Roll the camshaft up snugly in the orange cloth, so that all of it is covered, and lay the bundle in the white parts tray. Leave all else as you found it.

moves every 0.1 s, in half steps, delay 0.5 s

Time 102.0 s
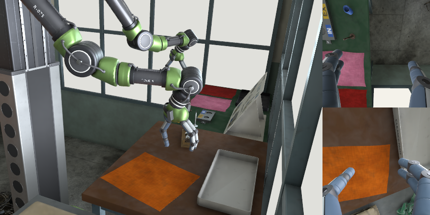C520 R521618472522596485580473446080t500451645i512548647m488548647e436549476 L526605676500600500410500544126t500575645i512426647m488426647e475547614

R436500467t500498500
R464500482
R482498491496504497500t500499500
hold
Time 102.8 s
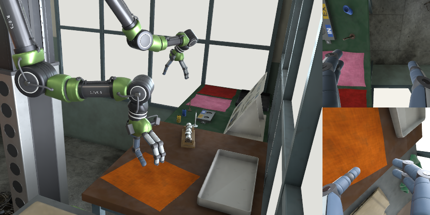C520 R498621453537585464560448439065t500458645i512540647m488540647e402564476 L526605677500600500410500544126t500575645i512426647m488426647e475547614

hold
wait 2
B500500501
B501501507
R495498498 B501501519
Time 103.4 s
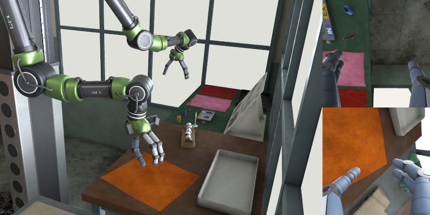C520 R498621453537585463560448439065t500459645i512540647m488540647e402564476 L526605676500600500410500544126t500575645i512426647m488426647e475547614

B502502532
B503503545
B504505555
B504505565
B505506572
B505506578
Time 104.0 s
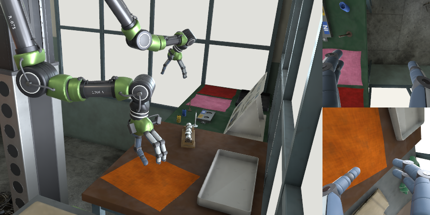C520 R502621458539585465562448442065t500459645i512540647m488540647e405564477 L520605683500600500408500539126t500575645i512426647m488426647e472547619

B505507581
B505506582
B506506581
B505506577
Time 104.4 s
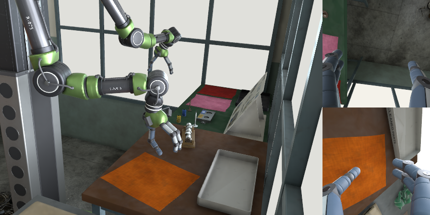C520 R516621480544585472572448454065t500459645i512540647m488540647e418564482 L495605705500600500403500522126t500575645i512426647m488426647e459547633

R499500498 B505506571
B504505562
B504504553
B502503542
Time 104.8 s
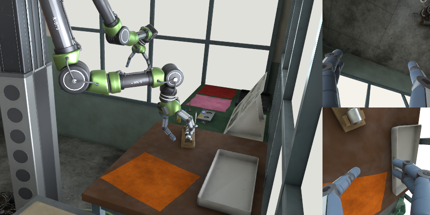C520 R529621513549585483580448472065t500459645i512540647m488540647e433564492 L457605727500600500400500499126t500575645i512426647m488426647e438547648

B502502530
B501501516
hold
hold
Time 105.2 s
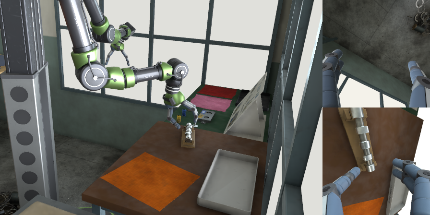C520 R534621540552585492584448487065t500459645i512540647m488540647e443564502 L424605737500600500402500481126t500575645i512426647m488426647e419547657

hold
hold
hold
R501514493500500504500t500504500i500496500m500496500
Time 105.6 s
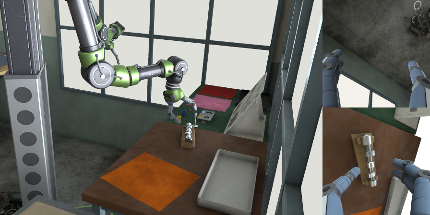C520 R534621549552585495585448492065t500459645i512540647m488540647e446564505 L413605739500600500403500476126t500575645i512426647m488426647e413547658

R502530486500498509500t500505500i500495500m500495500
R507550479501498515500t500505500i500495500m500495500
R511560477503498519500t500505500i500495500m500495500
R514560479503498519500t500505500i500495500m500495500
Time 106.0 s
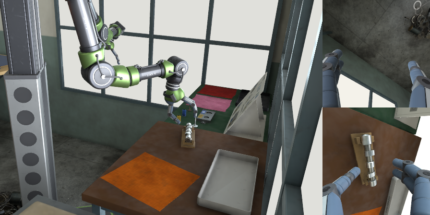C520 R534621549552585495585448492065t500459645i512540647m488540647e446564505 L413605739500600500403500476126t500575645i512426647m488426647e413547658

R515554486501500515500t500505500i500495500m500495500
R514544493502500513500t500505500i500495500m500495500
R513536495500500509500t500505500i500495500m500495500
R509522495501500506500t500505500i500495500m500495500
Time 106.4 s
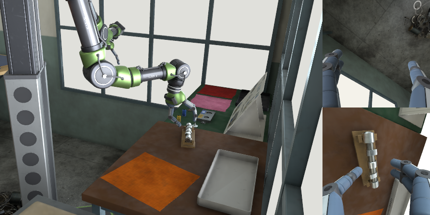C520 R535627547547588496588453492054t500464645i512535647m488535647e449563506 L413605739500600500403500476126t500575645i512426647m488426647e413547658

Rt500505500i500495500m500495500
Rt500505500i500495500m500495500
Rt500505500i500495500m500495500
Rt500505500i500495500m500495500
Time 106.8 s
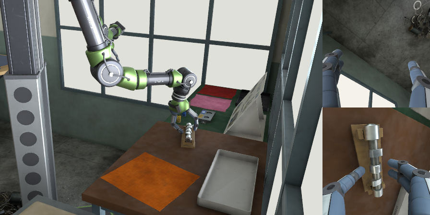C520 R537635545540592496591460492042t500470645i512529647m488529647e455562508 L413605739500600500403500476126t500575645i512426647m488426647e413547658

Rt500505500i500495500m500495500
R499500498t500499500i500495500m500495500
Rt500499500i500495500m500495500
Rt500502500i500499500m500499500
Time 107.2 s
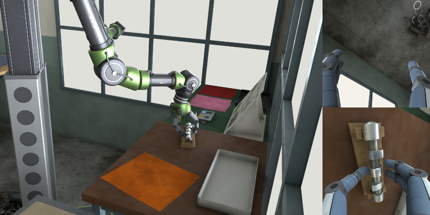C520 R538636545539592496592461492030t500476645i512523647m488523647e456561508 L413605739500600500403500476126t500575645i512426647m488426647e413547658

Rt500516495i500492497m500492497
Rt500527488i500483493m500483493
Rt500533482i500475489m500476489
Ri500475488m500476489
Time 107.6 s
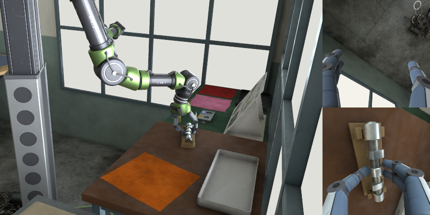C520 R538636545539592496592461492025t500477646i512519647m488518647e456561508 L413605739500600500403500476126t500575645i512426647m488426647e413547658

Ri500474488m500475489
Rt500527487i500475489m500478490
Rt500521491i500480492m500483493
Rm500484493
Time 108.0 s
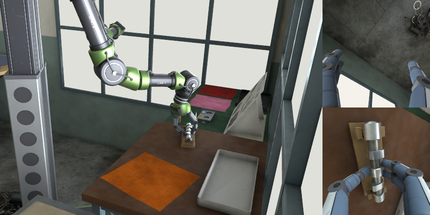C520 R538637545538592496592461492019t500481644i512518647m488517646e456561508 L413605739500600500403500476126t500575645i512426647m488426647e413547658

Rt500521491
hold
hold
R497494499
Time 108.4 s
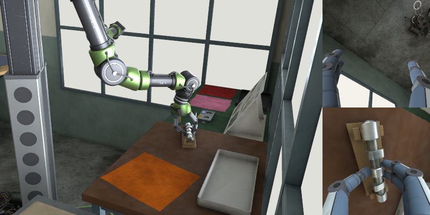C520 R538637545539592496592461492018t500482644i512518647m488516646e456561508 L413605739500600500403500476126t500575645i512426647m488426647e413547658

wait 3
R497474499500500496500
R496456496499502489500
R489442483501512488500
R477440464502524490500
R468454440503544496500t500524489i500478490m500481492
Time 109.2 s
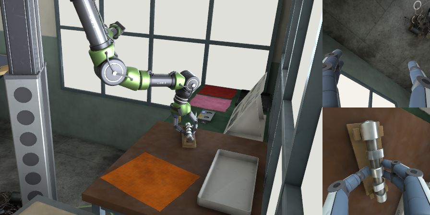C520 R538637545539592496592461492018t500482644i512518647m488516646e456561508 L413605739500600500403500476126t500575645i512426647m488426647e413547658

R457472419506560504500t500527487i500475489m500479491
R451486404507572510500t500529485i500473487m500477489
R448494396508576512500
R446496393508578512500
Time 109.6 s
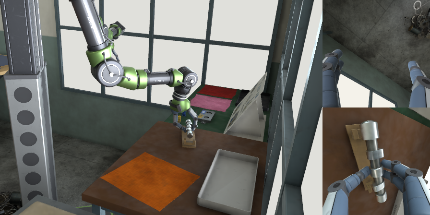C520 R537630544543590495589457488018t500482644i512518647m488516646e452563506 L413605739500600500403500476126t500575645i512426647m488426647e413547658

R446498393510580511500
R446498393512580510500
R446500393513580509500
R446500393513580509500
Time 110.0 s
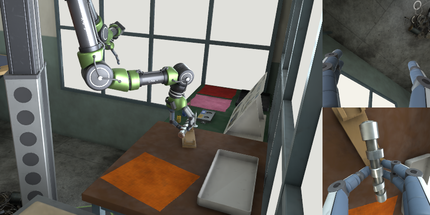C520 R531627530536592484581460458018t500482644i512518646m488516646e444565501 L413605739500600500403500476126t500575645i512426647m488426647e413547658

R446502393515580508500
R447502395516580505500
R447504395518578504500
R447506395517578503500
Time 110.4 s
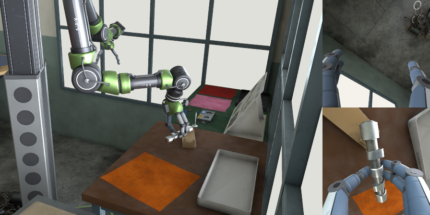C520 R522627514523595477559468426018t500482644i512518646m488516646e435566496 L413605739500600500403500476126t500575645i512426647m488426647e413547658

R449508394518578500500
R447508395518578500500
R448510396519578497500
R448508396519578497500
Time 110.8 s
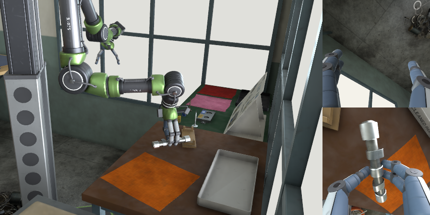C520 R514628498509597479524477406018t500482644i512518646m488516646e427566495 L413605739500600500403500476126t500575645i512426647m488426647e413547659

R448512396519578497500
R449514400519576497500
R453520407517570498500
R465528430513552498500
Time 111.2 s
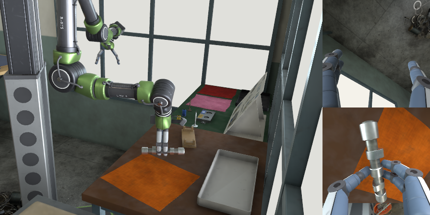C520 R506630483502599486484487402018t500482644i512518646m488516646e420566498 L413605739500600500403500476126t500575645i512426647m488426647e413547659

R477536454508534498500
R488540477
R493538490
R496526496
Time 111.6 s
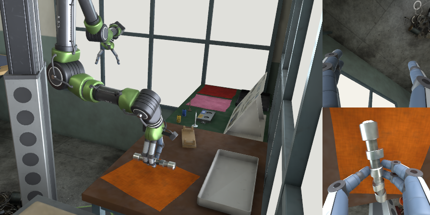C520 R499633468500600497446497416018t500482644i512518646m488516646e419565502 L413605739500600500403500476126t500575645i512426647m488426647e413547659

R497514499
hold
hold
hold
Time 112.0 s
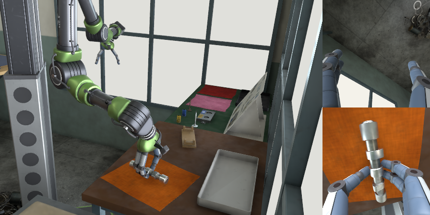C520 R496639462500600501434501424018t500482644i512518646m488516646e420565503 L413605739500600500403500476126t500575645i512426647m488426647e413547659

hold
hold
R498498496
R498500496
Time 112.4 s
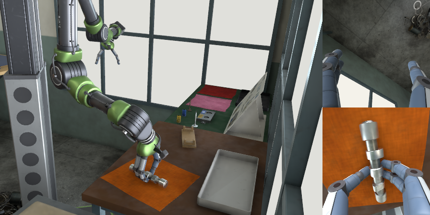C520 R496641463500600500434500425018t500482644i512518646m488516646e420565503 L413605739500600500403500476126t500575645i512426647m488426647e413547659

hold
hold
Rt500528486i500472486
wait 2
R499500498t500515494i500485494m500488495
R499502498t500501500i500500501m500499500
Rt500499500i500501500m500501500
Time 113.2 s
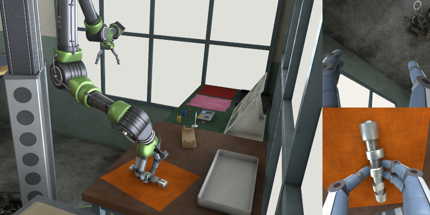C520 R496641462500600500434500424018t500482644i512518646m488516646e420565503 L413605739500600500403500476126t500575645i512426647m488426647e413547659

Rt500498500i500502500m500502500
Rt500497499i500503499m500503499
R497496499500498500500i500503499m500503499
R497480499500496500500m500503500
R496464497500492500500i500502500m500504500
R492450488500490500500t500499501m500503501
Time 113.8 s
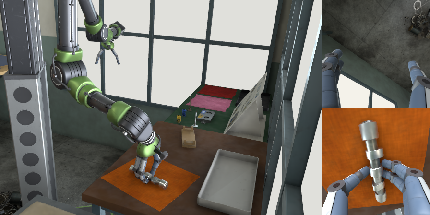C520 R496642462500600500434500425022t500479645i512520647m488518646e420565502 L413605739500600500403500476126t500575645i512426647m488426647e413547659

R483450475500490500500t500498502m500503501
R468462454t500498501
R454482436i500501500
R448502428
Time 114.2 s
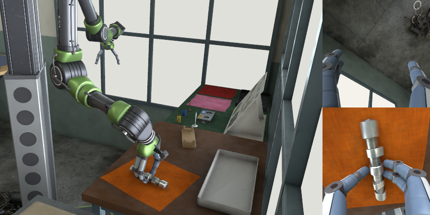C520 R496640462500600500435500424028t500477644i512523646m488521646e420565503 L413605739500600500403500476126t500575645i512426647m488426647e413547659

R449518430
R462534447
R477546467
R487548484
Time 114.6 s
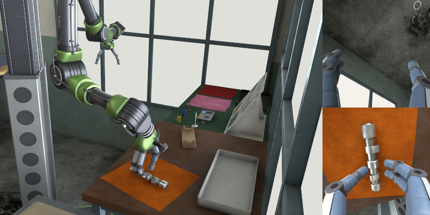C520 R493633459500600500439500421032t500475645i512524646m488524647e421565503 L413605739500600500403500476126t500575645i512426647m488426647e413547659

R495542494
hold
R498514496
hold
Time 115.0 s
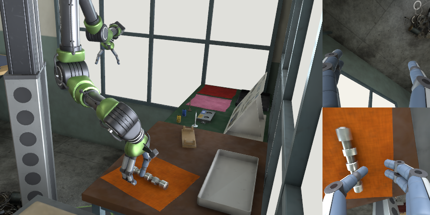C520 R487636449501600500439501421032t500475645i512524646m488524647e424566502 L413605739500600500403500476126t500575645i512426647m488426647e413547659

hold
hold
Rt500500501
R499504498t500503501i500497501m500497501
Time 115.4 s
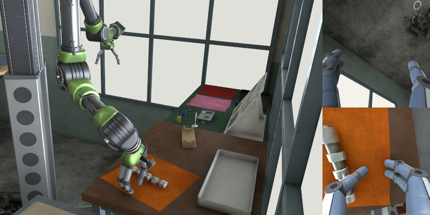C520 R486642448500600500439500421032t500475645i512524646m488524646e425566501 L413605739500600500403500476126t500575645i512426647m488426647e413547659

R500504500t500504500i500496500m500496500
R501504502t500505500i500495500m500495500
R502504504t500506500i500495500m500495500
R503504505i500495500m500495500
R503504505t500505500i500495500m500495500
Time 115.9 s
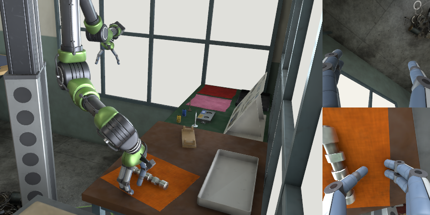C520 R486642448500600500439500421032t500475646i512524646m488523647e425566501 L413605739500600500403500476126t500575645i512426647m488426647e413547659

R503504505t500506500i500495500m500495500
R503504505t500506500i500495500m500495500
R503504505t500506500i500495500m500495500
R504504504t500506500i500495500m500495500
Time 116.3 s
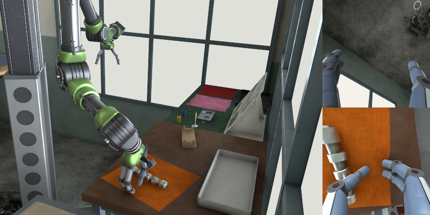C520 R486642449501600500439500421022t500479646i512518647m488518647e425566501 L413605739500600500403500476126t500575645i512426647m488426647e413547659

R504504504t500506500i500495500m500495500
R503504505t500506500i500495500m500495500
R503504505t500506500i500495500m500495500
Rt500506500i500495500m500495500
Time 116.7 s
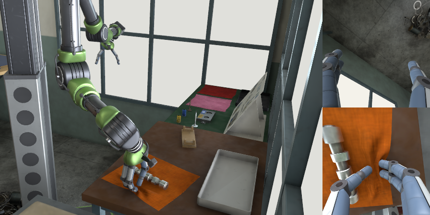C520 R487642450501600500439500421011t500484646i512512647m488512647e424566501 L413605739500600500403500476126t500575645i512426647m488426647e413547659

Rt500500499i500495500m500495500
Rt500502499i500499499m500499499
Rt500514493i500490495m500490495
Rt500526486i500482490m500482490
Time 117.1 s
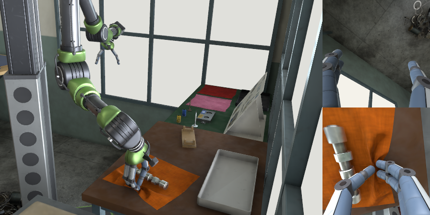C520 R488642451501600500439500421000t500490646i512507647m488506647e424566501 L413605739500600500403500476126t500575645i512426647m488426647e413547659

Rt500532478i500475485m500475485
Rt500529480i500477486
hold
Rt500524483i500481488
hold
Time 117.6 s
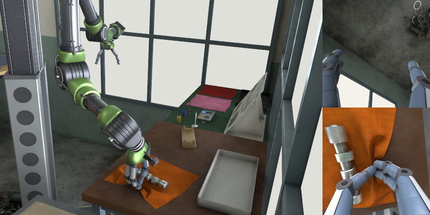C520 R488642451500600500439500421000t500493645i512504646m488503646e424566501 L413605739500600500403500476126t500575645i512426647m488426647e413547659

R499498498
R504486504496500504500
R509472513489500510500
R516458523482498514500
R522450529479500515500
R527450536479500515500
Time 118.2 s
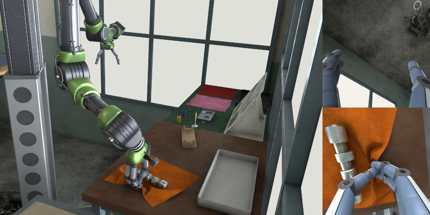C520 R488642451500600500439500421000t500499642i512499644m488503646e424566501 L413605739500600500403500476126t500575645i512426647m488426647e413547659

R532454542480500517500
R536462549478500518500
R541470553478500518500
R544486556475500517500
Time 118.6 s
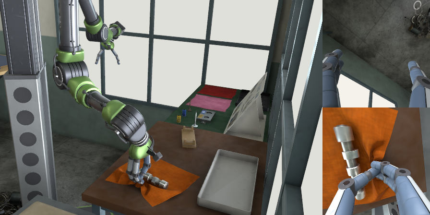C520 R490637454494600493440491421000t500499642i512498644m488503646e421566503 L413605739500600500403500476126t500575645i512426647m488426647e413547659

R544500556476500519500
R544516556475500517500
R541528553477500516500
R534538545480500514500
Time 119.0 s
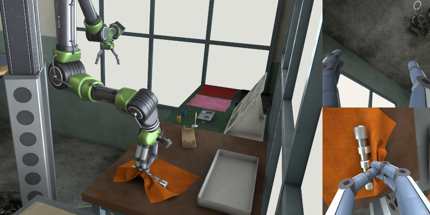C520 R495631461485597481441475423000t500499642i512498644m488503646e419565501 L413605739500600500403500476126t500575645i512426647m488426647e413547659

R528542537486500512500
R521542528488500508500
R514538520
R508528512495500503500
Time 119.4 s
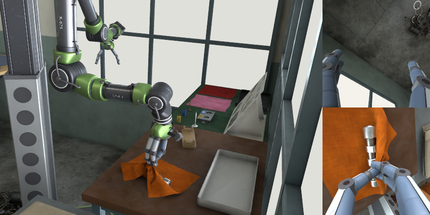C520 R502632469475592468445460427000t500499642i512498644m488503646e423566497 L413605739500600500403500476126t500575645i512426647m488426647e413547659

R503516505498500501500t500523484
hold
hold
hold
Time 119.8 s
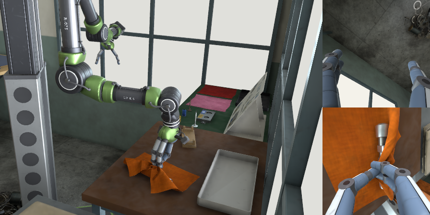C520 R506638474470587461447451430000t500500641i512498643m488503646e429566495 L413605739500600500403500476126t500575645i512426647m488426647e413547659

hold
hold
R500498500t500522485i500483490m500477486
R503498501t500511492i500494495m500489492
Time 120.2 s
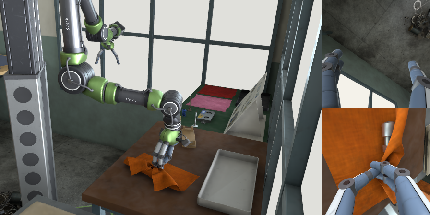C520 R506640475470587460448450431000t500500641i512498643m488503646e430566495 L413605739500600500403500476126t500575645i512426647m488426647e413547659

R504494503t500486502i500517502m500512499
R504490504t500469504i500530503m500528501
R504474504496500504500t500469505i500526503m500527502
R505454506490500507500t500477502i500522501m500521501
R506432508484500513500i500512500
R507416505479500515500t500496500m500504500
R504416487472500521500
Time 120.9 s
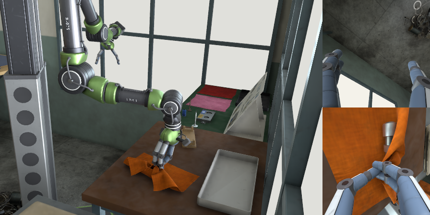C520 R507639476470587460448450431006t500489643i512511645m488513645e430566495 L413605739500600500403500476126t500575645i512426647m488426647e413547659

R502428461468500525500
R496450426463500530500
R491470397462500531500
R485484378460500531500
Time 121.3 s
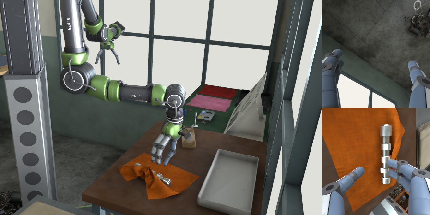C520 R508631477466582455450443434049t500466645i512532646m488533647e432566495 L413605739500600500403500476126t500575645i512426647m488426647e413547659

R482494372458500532500
R483502378459500530500
R487514395464500527500
R495530428475498517500
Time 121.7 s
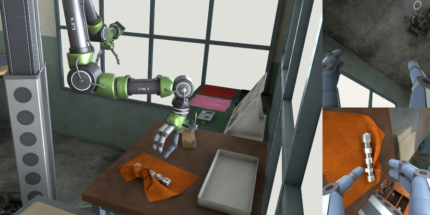C520 R507621468455568441459426446050t500466645i512533646m488533647e439566495 L413605739500600500403500476126t500575645i512426647m488426647e413547658

R501546462485498510500
R504554489
R504550500
R502536504
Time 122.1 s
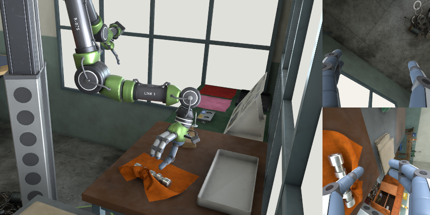C520 R505621450446546430472411463050t500466645i512533646m488533647e446565493 L413605739500600500403500476126t500575645i512426647m488426647e413547659

hold
hold
Rt500496500
R498508496t500494501
